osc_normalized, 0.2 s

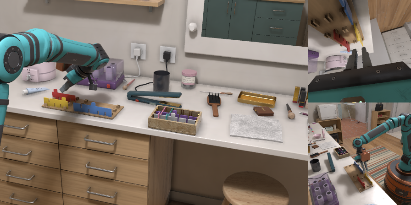R 784 311 101, -12 68 -72, -99 -17 0, 14. Camera -255 -737 690, 79 46 -41, 52 -85 3

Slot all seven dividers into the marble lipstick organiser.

[-0.005, 0.008, -0.018, 0.002, 0.005, 0.038, 0.74]
